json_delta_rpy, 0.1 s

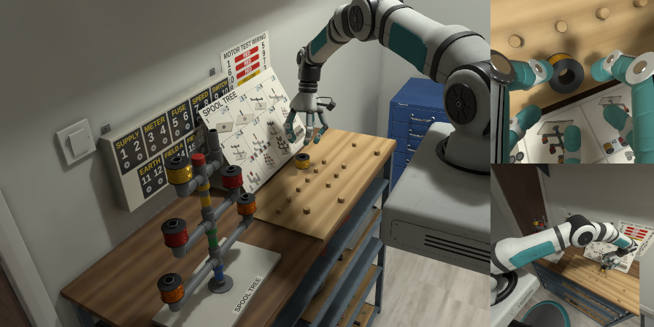R 598 -378 106, -2 32 -95, 94 34 10, 64, tips 0 -40 146, 38 -13 146, 23 32 147, -23 32 147, -38 -12 146. Base. Camera 12 757 767, 51 -70 -50, -84 -54 -10

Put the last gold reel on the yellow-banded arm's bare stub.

{"arm": {"position": {"x": -0.7, "y": 1.2, "z": -5.1}}}
